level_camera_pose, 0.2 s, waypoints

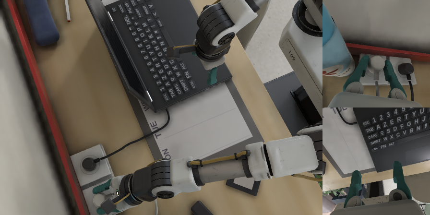R 115 761 339, 0 100 0, -40 0 92, 72. L -136 817 15, -78 60 -21, -26 -1 96, 31. Camera 1650, 1 96 29, 100 -1 0
R529690335500600500460500592072 L466704254422560479474499596031

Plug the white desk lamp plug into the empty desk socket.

L466705254422559479474500596022
